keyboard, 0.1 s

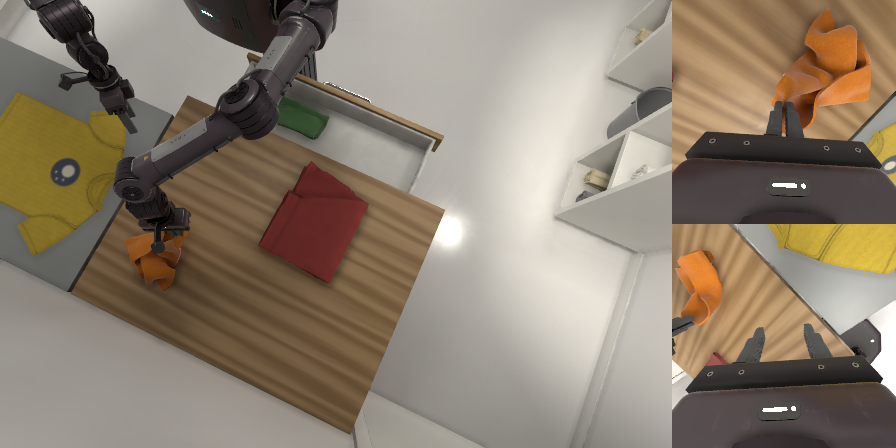R -554 991 481, 3 93 -36, -35 35 87, 56. L -429 1053 187, -6 99 -14, -100 -7 -4, 4. Base. Camera 2011, 0 98 19, 100 0 0

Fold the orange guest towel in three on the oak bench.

R> d1 r4 k2 e2 l3 L> d4 r14 w4 q3 x4
